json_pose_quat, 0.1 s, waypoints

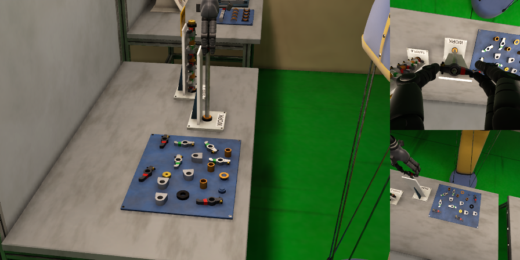R 634 -493 342, 0 0 -100, 6 100 0, 80, tips 0 -47 181, 15 54 178, -15 56 182. Base. Camera 667 1321 1022, 1 -86 -51, -100 -1 0
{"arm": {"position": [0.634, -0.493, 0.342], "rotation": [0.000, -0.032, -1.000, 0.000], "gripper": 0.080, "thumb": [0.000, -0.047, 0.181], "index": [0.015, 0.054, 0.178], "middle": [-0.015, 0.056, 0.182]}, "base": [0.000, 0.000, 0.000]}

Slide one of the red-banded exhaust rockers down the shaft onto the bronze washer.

{"arm": {"position": [0.634, -0.493, 0.338], "gripper": 0.065, "thumb": [0.000, -0.039, 0.180], "index": [0.015, 0.055, 0.178], "middle": [-0.015, 0.044, 0.182]}, "base": [0.000, 0.000, 0.001]}
